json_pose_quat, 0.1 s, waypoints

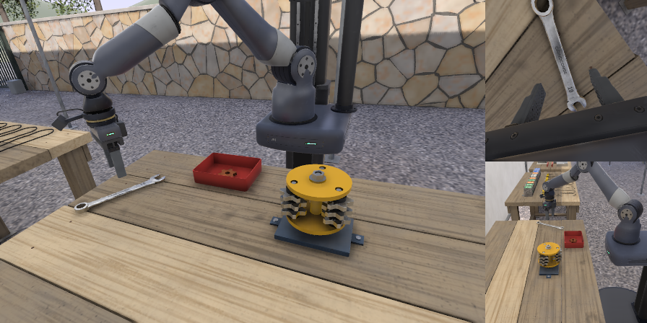R 528 -337 899, 0 0 -100, -46 -89 0, 67. Base. Camera 947 231 1210, -80 -39 -46, -41 91 -7
{"arm": {"position": [0.528, -0.337, 0.899], "rotation": [0.002, 0.972, -0.237, 0.000], "gripper": 0.067}, "base": [0.000, 0.000, 0.000]}

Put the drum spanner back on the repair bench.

{"arm": {"position": [0.496, -0.338, 0.966], "rotation": [0.002, 0.971, -0.240, -0.001], "gripper": 0.080}, "base": [0.000, 0.000, -0.001]}
